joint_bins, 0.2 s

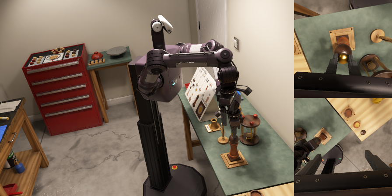R joints 147 28 -146 80 -80 50 122, 534 -302 452, 0 0 -100, 0 -100 0, 110. L joints 110 -19 -131 64 -53 36 -158, 511 -115 196, 0 0 -100, -39 92 0, 24. Torso joints 828. Base. Camera 831 -1342 1222, -49 71 -51, 86 48 -16

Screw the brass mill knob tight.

128 128 128 128 128 128 128 255 127 127 129 127 126 128 131 86 128 128 128 128
